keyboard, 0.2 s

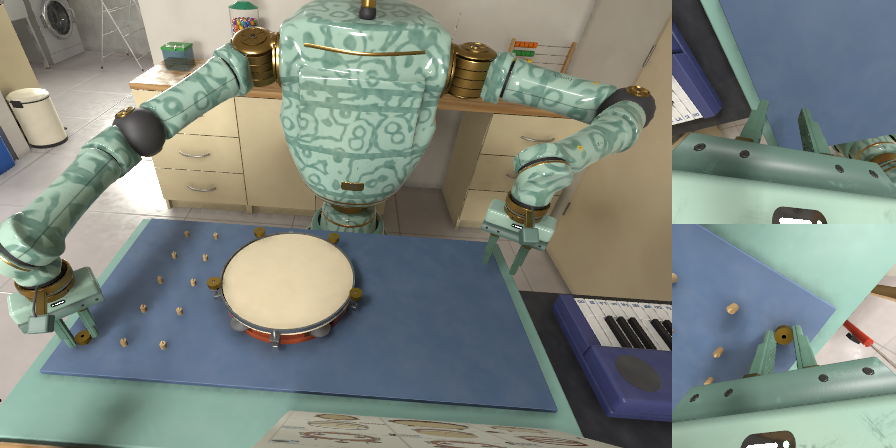R -419 570 383, 0 100 0, -78 0 -62, 24. L 349 494 521, 0 100 0, -85 0 52, 41. Base. Camera 603, 3 62 78, 100 -5 0

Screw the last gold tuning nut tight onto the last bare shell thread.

R> r11 x24
